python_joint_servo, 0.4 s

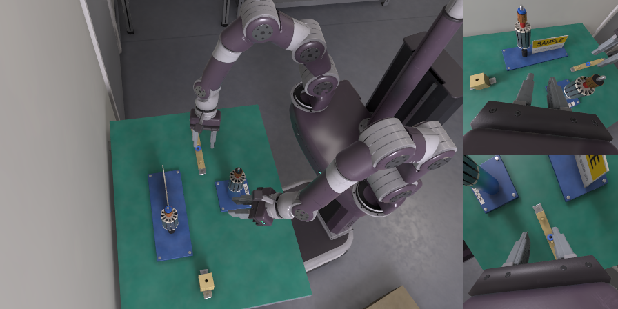R joints 15 28 19 113 46 23 58, 417 -223 90, 13 25 -96, 90 -44 0, 46. L joints -6 -8 59 111 132 36 18, 432 54 167, 59 -50 -64, -64 -77 0, 30. Torso joints 683. Base. Camera 696 417 1225, -26 -43 -86, -91 40 8
right.servo_j([0.270, 0.494, 0.332, 1.972, 0.802, 0.397, 1.004])
right.gripper.move(0.046)
left.servo_j([-0.097, -0.143, 1.034, 1.930, 2.310, 0.635, 0.312])
left.gripper.move(0.030)
torso.move(0.683)
base.move(0.000, 0.000, 0.000)

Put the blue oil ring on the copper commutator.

right.servo_j([0.282, 0.607, 0.304, 1.902, 0.689, 0.360, 1.077])
